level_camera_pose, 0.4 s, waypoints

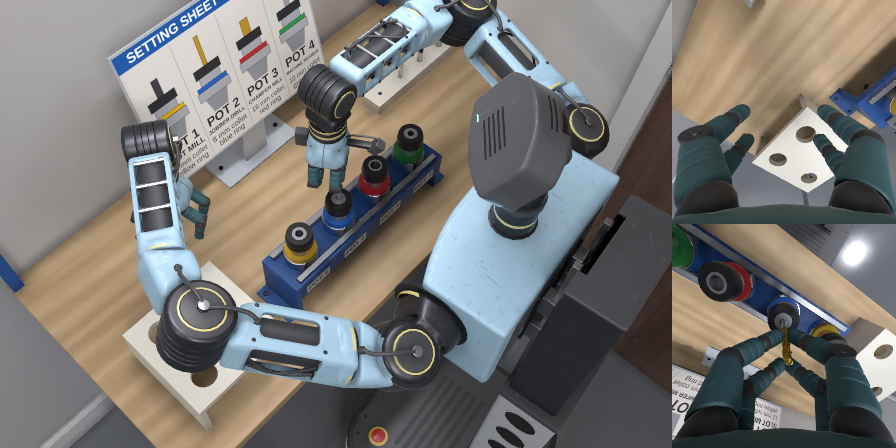R -9 1061 734, 1 100 0, -20 0 -98, 2, tips 18 -7 130, 19 11 130, -19 6 130, -19 -4 130. L -272 1098 668, 0 100 0, 100 0 -7, 70, tips 19 43 131, 19 -43 131, -19 -43 131, -19 43 131. Base. Camera 1301, 0 86 52, 100 0 0
R498765433501600500480500402002t500500500i500500500m500500500r500500500 L432775417500600500600500493070t500500500i500500500m500500500r500500500 B500500500

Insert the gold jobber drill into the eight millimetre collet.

R498768434501600500480500402000t500513494i500477487m500479487r500522486 L432775417500600500600500493069m500499500
